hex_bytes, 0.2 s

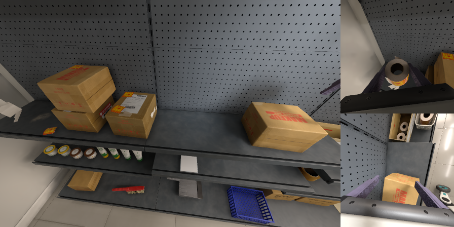R 636 264 348, 0 95 32, -16 31 -94, 128. L -691 111 391, -31 54 78, 93 1 36, 77. Base. Head 5 41. Camera 1370, 0 66 75, 100 0 0

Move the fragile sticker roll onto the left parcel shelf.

8008008008008008000088A87449C58FA8947586E1800800800800800
